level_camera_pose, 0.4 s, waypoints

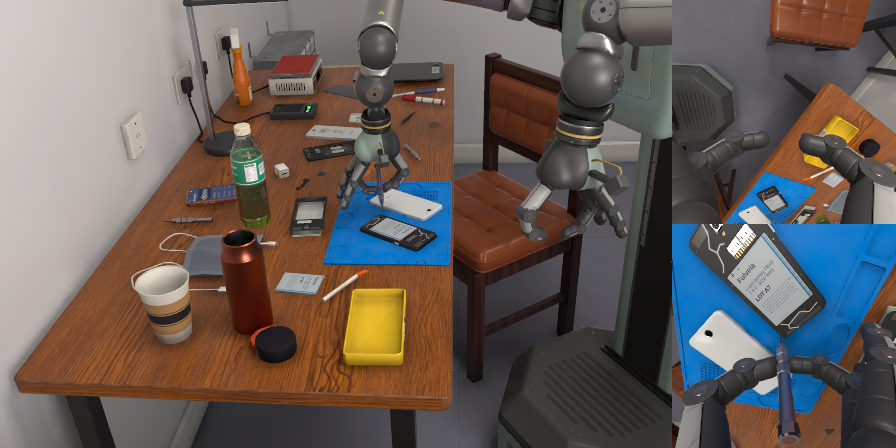R 36 702 1356, 0 100 4, -98 1 -18, 5, tips 0 -13 129, 23 81 144, 0 10 131, -23 81 144. L 266 552 885, -17 98 -8, -91 -18 -37, 26, tips 0 23 129, 23 -102 129, 0 -21 131, -23 -102 129. Base. Camera 770, -4 49 87, 100 8 0
R509676589500600504402501482005t500500500i500500500m500500500r500500500 L566638471483598492409482463026t500500500i500500500m500500500r500500500 B500500500

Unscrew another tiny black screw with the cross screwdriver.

R509678589500600504402501481000t500521484i500501500m500467466r500501500 L566638471483598493409482463027t500501500
